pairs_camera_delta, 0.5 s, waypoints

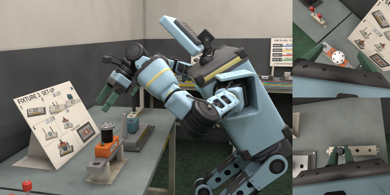R -78 -24 1698, -55 81 22, 5 -23 97, 19. L -153 23 993, -58 81 -2, -32 -21 92, 110. Base. Camera 490, -1 -98 -22

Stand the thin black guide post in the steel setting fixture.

R: position x=+20 y=+21 z=-198 rotation rx=-0.9 ry=-16.9 rz=-3.9 grip=-11 | L: position x=+0 y=+0 z=+0 | base forward=+0 left=+0 turn_left=+0.0
